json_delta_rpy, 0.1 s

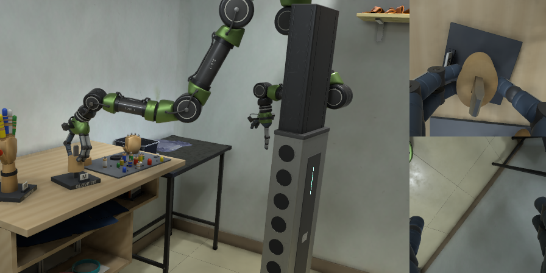R 208 -269 134, 33 -37 -87, 76 -43 48, 126, tips 0 -75 146, 12 74 147, -12 74 147. L 552 538 102, -4 16 -99, 99 12 -3, 38, tips 0 28 145, 12 -27 147, -12 -28 147. Base. Camera -730 1457 552, 58 -79 -22, -79 -60 7

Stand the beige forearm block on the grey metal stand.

{"left": {"position": {"x": 0.3, "y": -0.6, "z": -4.1}, "grip": 0.19}}
